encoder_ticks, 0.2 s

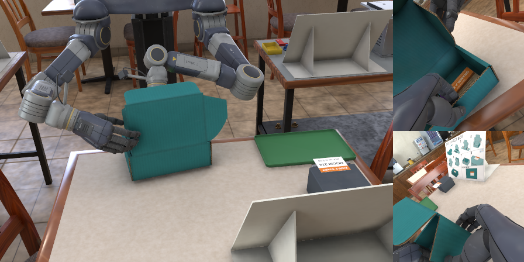R joints 28 72 -54 49 113 -85 6, 580 -80 906, -56 69 -46, 81 57 -14, 61, tips 14 8 124, 21 83 125, 4 85 125, -12 84 121, -27 82 109. L joints 13 69 -76 106 34 -102 75, 454 -13 808, 0 0 -100, -100 4 0, 0, tips 16 -41 124, 17 -54 124, 5 -51 125, -12 -48 120, -27 -51 109. Torso joints 410. Base. Camera 1527 30 1428, -86 7 -50, 10 99 -4
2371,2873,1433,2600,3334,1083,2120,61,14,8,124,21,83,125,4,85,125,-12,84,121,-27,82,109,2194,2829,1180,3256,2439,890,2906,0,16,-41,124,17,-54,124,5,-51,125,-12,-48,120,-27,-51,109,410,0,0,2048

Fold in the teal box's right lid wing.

2368,2873,1431,2599,3332,1082,2121,46,15,17,124,21,79,125,4,82,125,-12,83,121,-27,80,109,2193,2829,1179,3253,2438,892,2906,0,18,-75,105,20,-36,115,5,-39,119,-12,-46,119,-27,-51,109,410,0,0,2048
